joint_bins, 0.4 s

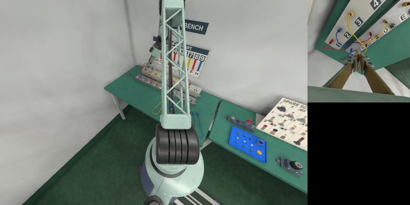R joints 56 56 77 35 55 -116, 679 -684 994, 37 29 -88, -61 79 0, 12. Torso joints 224. Base. Camera 23 147 1648, 36 -52 -78, -82 -57 0

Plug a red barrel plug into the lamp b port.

127 128 128 128 127 129 0 128 128 128 128
